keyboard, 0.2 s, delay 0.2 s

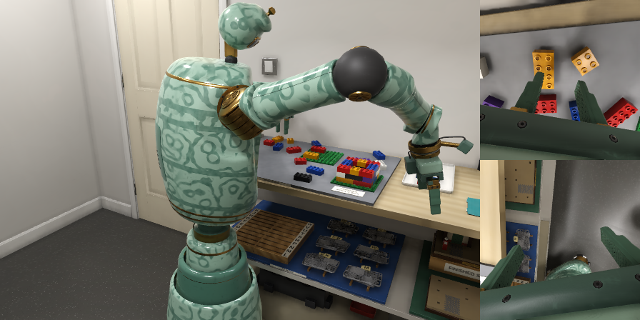R 473 407 831, 26 97 4, -19 9 -98, 110. L 207 498 1772, 1 100 -1, 64 -1 -77, 45. Base. Camera 571, 0 35 94, 100 1 0

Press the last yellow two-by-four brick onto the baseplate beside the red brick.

L> a2 f3 w2 q1
